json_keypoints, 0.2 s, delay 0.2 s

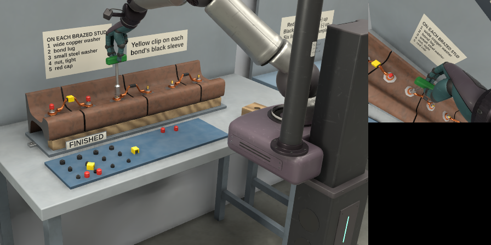R 683 188 1047, -2 -1 -100, 100 8 -2, 14, tips 15 32 124, 22 61 125, 7 62 125, -10 43 56, -22 42 51. Base. Camera -712 1003 1539, 71 -57 -41, -61 -79 4
{"arm": {"points": [685.0, 189.1, 1167.2, 665.7, 186.8, 1047.6, 699.6, 189.6, 1046.9], "thumb": [14.9, 32.1, 123.9], "index": [22.4, 60.7, 124.8], "middle": [6.7, 61.6, 124.6], "ring": [-10.1, 43.2, 55.7], "little": [-22.1, 42.0, 50.6]}, "base": [0.0, 0.0, 0.000]}

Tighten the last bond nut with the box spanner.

{"arm": {"points": [682.1, 191.7, 1171.8, 677.3, 181.6, 1051.9, 686.5, 199.3, 1051.7], "thumb": [19.2, 61.3, 111.7], "index": [21.3, 46.0, 119.1], "middle": [5.4, 47.8, 118.2], "ring": [-10.2, 43.4, 55.6], "little": [-21.7, 42.0, 50.5]}, "base": [-0.2, 0.0, 0.000]}
